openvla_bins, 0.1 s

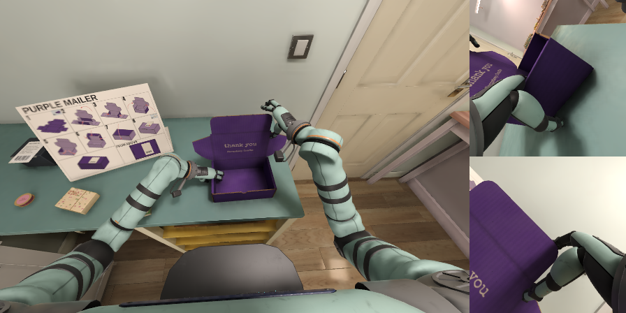R 109 -114 510, -25 -3 97, -27 -96 -10, 81, tips 13 -10 103, 18 89 104, 3 89 105. L -87 95 638, 13 40 91, -98 20 5, 39, tips 13 -14 105, 18 -65 105, 4 -66 105. Base. Head -3 49. Camera 580, 0 -61 -79

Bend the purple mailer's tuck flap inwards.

122 127 132 134 126 131 255 128 128 128 128 128 128 128 128 128 128 128 128 128 128 128 126 128 128 128 128 128 128 128 128 128 128 128 128 128 128
